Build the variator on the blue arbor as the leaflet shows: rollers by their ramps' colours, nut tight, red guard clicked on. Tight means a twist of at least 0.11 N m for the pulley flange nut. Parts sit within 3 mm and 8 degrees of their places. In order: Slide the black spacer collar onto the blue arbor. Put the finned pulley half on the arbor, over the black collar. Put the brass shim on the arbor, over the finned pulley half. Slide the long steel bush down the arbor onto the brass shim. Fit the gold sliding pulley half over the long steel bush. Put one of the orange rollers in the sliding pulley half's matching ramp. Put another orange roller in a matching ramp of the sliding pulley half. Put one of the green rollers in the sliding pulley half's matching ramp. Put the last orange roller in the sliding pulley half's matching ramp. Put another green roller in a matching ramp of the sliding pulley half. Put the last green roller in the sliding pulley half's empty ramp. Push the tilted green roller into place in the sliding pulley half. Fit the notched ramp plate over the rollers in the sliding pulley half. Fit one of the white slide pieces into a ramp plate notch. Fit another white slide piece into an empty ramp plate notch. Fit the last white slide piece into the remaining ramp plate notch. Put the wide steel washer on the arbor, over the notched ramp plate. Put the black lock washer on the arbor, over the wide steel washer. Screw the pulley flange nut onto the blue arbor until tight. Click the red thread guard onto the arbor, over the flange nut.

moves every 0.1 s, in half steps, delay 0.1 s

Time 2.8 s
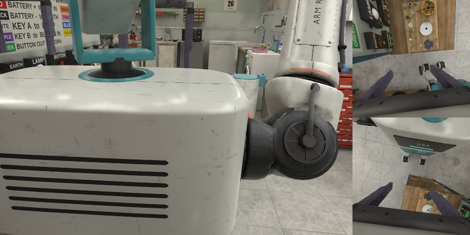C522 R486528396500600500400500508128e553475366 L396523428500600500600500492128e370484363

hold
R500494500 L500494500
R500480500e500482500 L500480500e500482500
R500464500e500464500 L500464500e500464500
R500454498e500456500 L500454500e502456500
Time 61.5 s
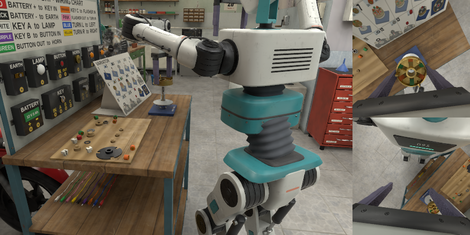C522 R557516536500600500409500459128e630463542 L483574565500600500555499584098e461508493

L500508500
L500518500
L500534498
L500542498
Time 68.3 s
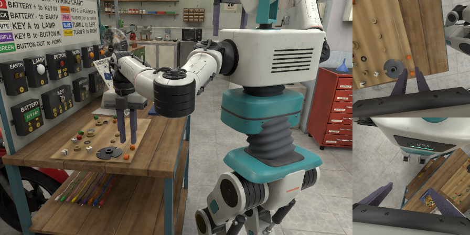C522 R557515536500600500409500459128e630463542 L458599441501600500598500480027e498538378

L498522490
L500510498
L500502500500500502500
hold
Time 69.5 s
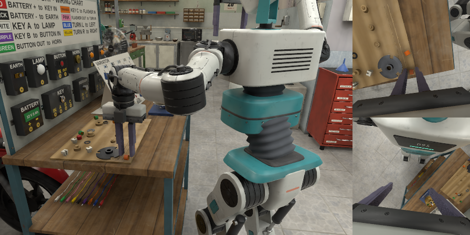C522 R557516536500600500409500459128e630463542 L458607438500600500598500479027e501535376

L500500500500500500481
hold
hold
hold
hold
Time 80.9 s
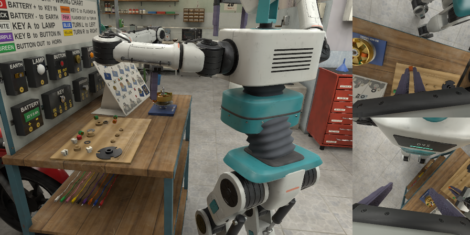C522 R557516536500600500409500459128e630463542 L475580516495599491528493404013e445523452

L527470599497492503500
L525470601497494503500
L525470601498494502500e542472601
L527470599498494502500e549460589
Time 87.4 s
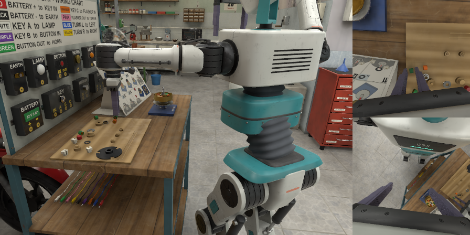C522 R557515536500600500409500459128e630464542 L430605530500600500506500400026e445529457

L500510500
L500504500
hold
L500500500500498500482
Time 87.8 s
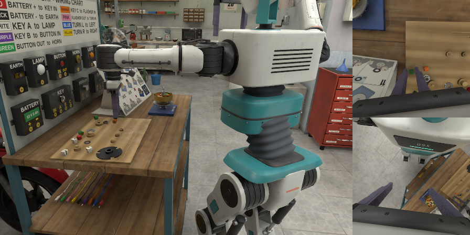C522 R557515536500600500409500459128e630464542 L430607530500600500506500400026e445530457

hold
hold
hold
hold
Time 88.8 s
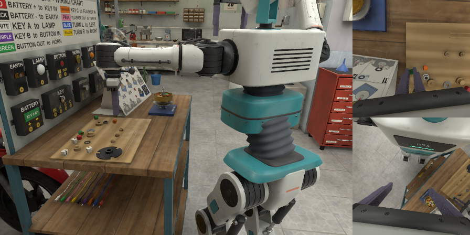C522 R557515536500600500409500459128e630463542 L430604530500600500506500400013e445528457

L562452545497494495500
L571456551494492493500
L574460555494488493500
L576462554494488491500
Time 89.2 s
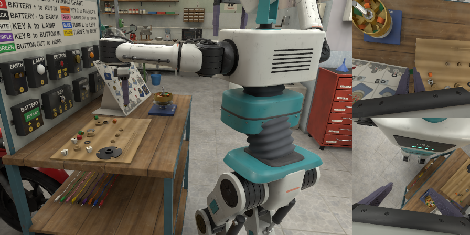C522 R557515536500600500409500459128e630463542 L443593539503600498511498401013e446525466

L576462554496488491500e521478563
L574462555496488491500
L574462555496488491500
L569470550496490493500
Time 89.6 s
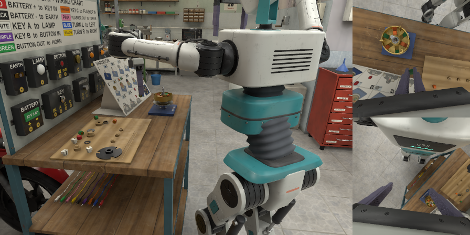C522 R557516536500600500409500459128e630464542 L459585551509599494520493402013e451521480

L557480542499492494500
L547494534
L540512530500498498500
L530522522
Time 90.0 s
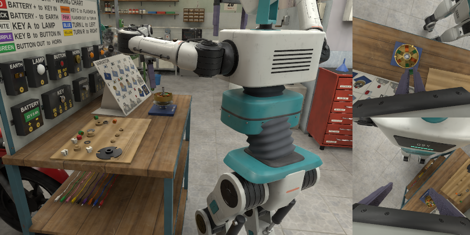C522 R557515536500600500409500459128e630464542 L473580561514599493525490404013e456520491

L513526511
L502520502
hold
hold
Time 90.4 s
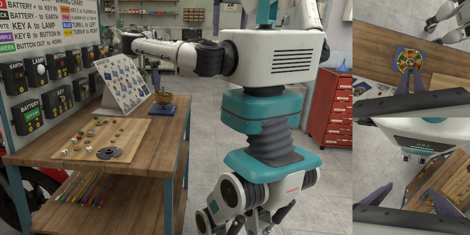C522 R557515536500600500409500459128e630464542 L477585564515599493526489404013e458522494

L500500500
hold
L500502502500504500500
L501504504500512500500e506492507
L501504504500518500500
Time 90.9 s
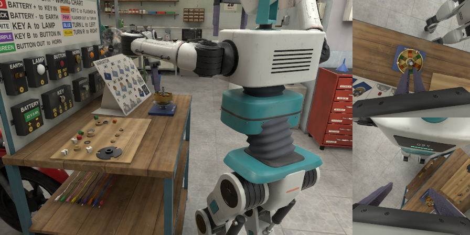C522 R557515536500600500409500459128e630464542 L477585564514599493525490404013e458522494

L501504504500518500500
L500508502500512500500
L500510500500506500500
L500512500
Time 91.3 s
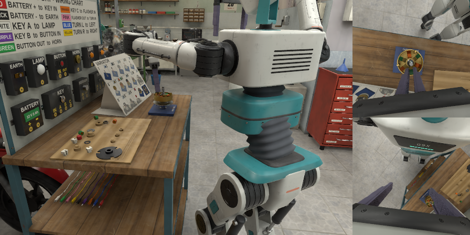C522 R557515536500600500409500459128e630464542 L477587564514599491513489401013e460522496

L500512498
L500510498
L500510500
L500508502
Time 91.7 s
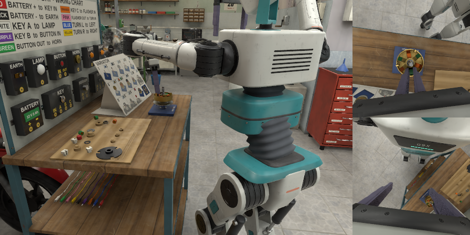C522 R557515536500600500409500459128e630464542 L477589564514599491512489401013e459523496

hold
hold
hold
L500500500500500500510
L500500500500500500503
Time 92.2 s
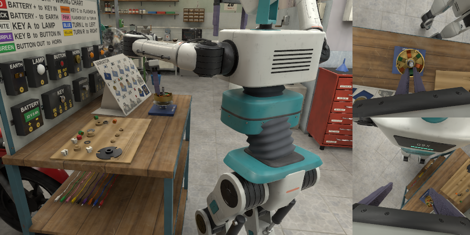C522 R557515536500600500409500459128e630464542 L477590564513599491512489401013e459523496

L498492502
L496480501
L494462499
L488448492
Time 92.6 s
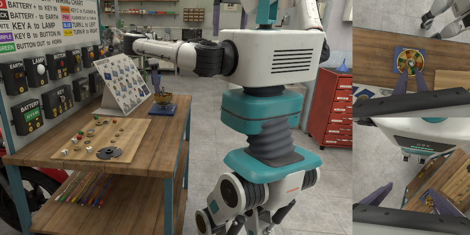C522 R557515536500600500409500459128e630464542 L476587565514599491512489401016e460523496

L469458474500500502510
L446488445503502503500
L432516425503504503500e454502416
L428530420503506505500
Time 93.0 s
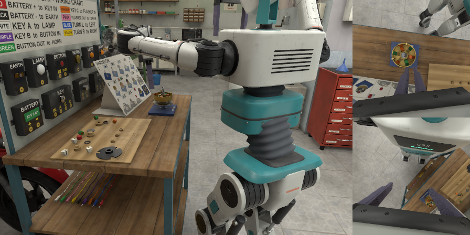C522 R557516536500600500409500459128e630464542 L468581556511599493511491401016e456520489

L431534421504508507500
L431534421504510507500
L429534422506510507500
L429534422506508507500
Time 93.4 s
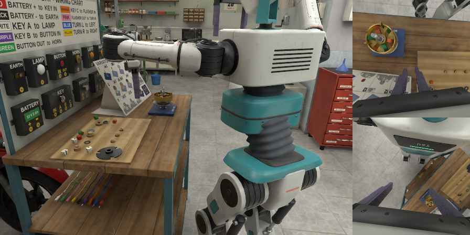C522 R557516536500600500409500459128e630463542 L452588539506600496505495400026e447523469

L434534427504506507500
L439532432503506505500
L445532439503506505500
L451534448
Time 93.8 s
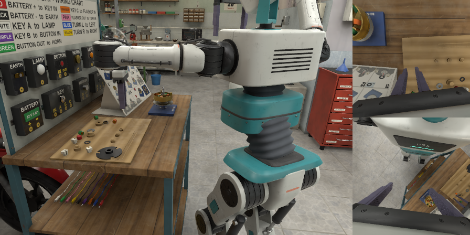C522 R557516536500600500409500459128e630463542 L438596523501600499500499400026e445527451

L466534461500502502500
L483532481e499502486
L495522495e498498498
L500510498e498500502
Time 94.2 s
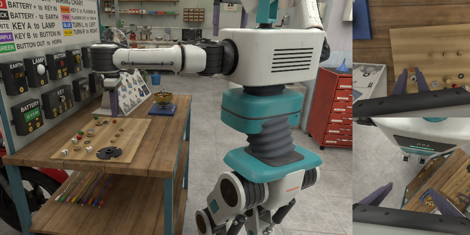C522 R557515536500600500409500459128e630463542 L432603517500600500499500400026e445528443

L500502500e500500500
hold
hold
L500508500500498500500
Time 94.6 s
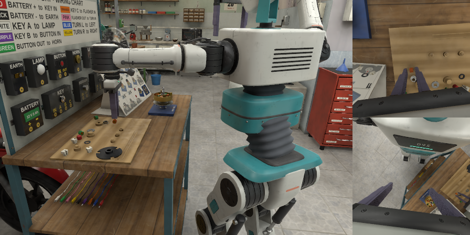C522 R557515536500600500409500459128e630463542 L431603517500600500499500400026e445528443

L500516500
L500518500
L500518500500500500481
hold
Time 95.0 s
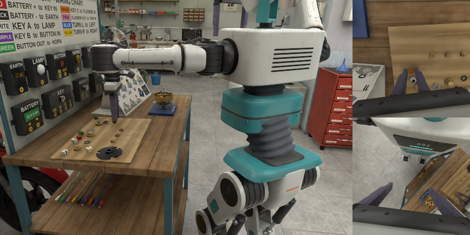C522 R557516536500600500409500459128e630463542 L431607517500600500500500400026e445529443

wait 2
L500500500
hold
L500498500
L500488500
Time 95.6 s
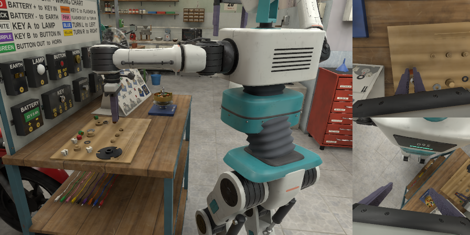C522 R557515536500600500409500459128e630463542 L431607517500600500500500400013e445529443

L503472503
L517456521500502500500
L534444539500506498500
L550442556502518498500
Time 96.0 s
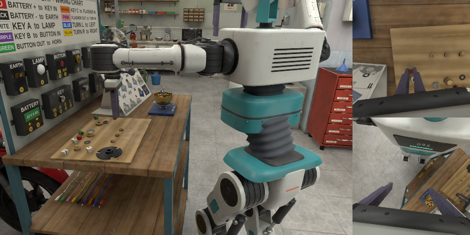C522 R557515536500600500409500459128e630463542 L433602518500600501499501400013e445528444

L559446569503530495500e500480555
L564450572503538493500e503478565
L564450574503544493500e506482570
L564452574505548493500e510482570
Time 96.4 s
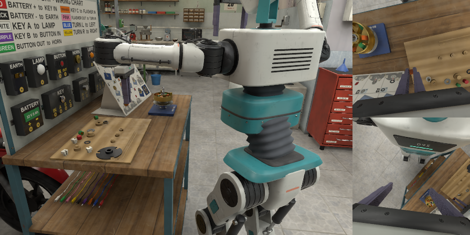C522 R557516536500600500409500459128e630463542 L445590532503600501479502402013e445524456

L564452574504550491500
L566452573502548491500
L566452571502548491500
L563454570500544492500
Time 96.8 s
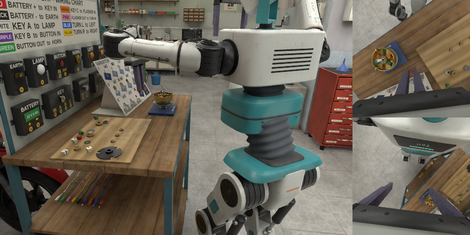C522 R557515536500600500409500459128e630463542 L461578550511599500441507419013e450519478

L560458566501536494500
L553474560501526496500e538482567
L542492550501518496500e533490554
L534518539502510498500e525502539
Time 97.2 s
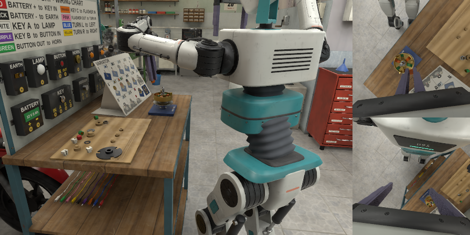C522 R557515536500600500409500459128e630463542 L473570563515599497424509435013e457517491

L526540531
L515550521
L509554510500500500500
L505548503
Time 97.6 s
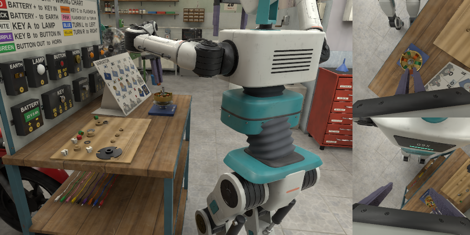C522 R557515536500600500409500459128e630464542 L479577570516599497422510439013e461519497

L500534502
L498518500
hold
hold
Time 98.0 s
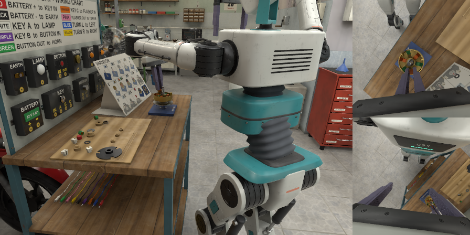C522 R557515536500600500409500459128e630464542 L479585570516599496422510439013e461523498

hold
L500500498500496500500
L497502497500488500500
L495504497500484500500
L495506497500482500500
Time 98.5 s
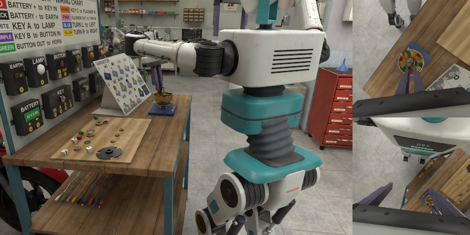C522 R557515536500600500409500459128e630464542 L479585570516599497424510436013e460523497

L497508497500486500500
L500510498
L500510500
L500510502
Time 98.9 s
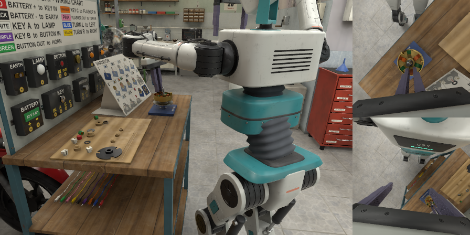C522 R557515536500600500409500459128e630464542 L478587569516599499431510429013e459524495

L500512500
L500510498
L498508498
hold
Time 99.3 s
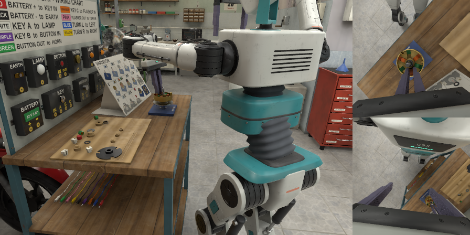C522 R557515536500600500409500459128e630464542 L478589569516599499430510429013e459525495

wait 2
L500500500500500500510
L500500500500500500503
L498492500
L496480501
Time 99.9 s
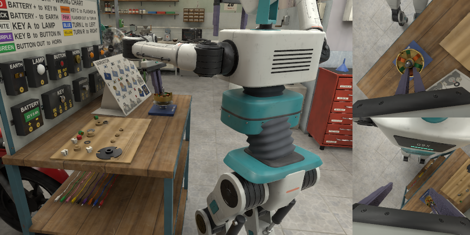C522 R557515536500600500409500459128e630464542 L478590569516599499431511429013e459526495

L493462497e499478494
L488446491e496472491
L471452470500494500500e483476469
L448478442500484502500
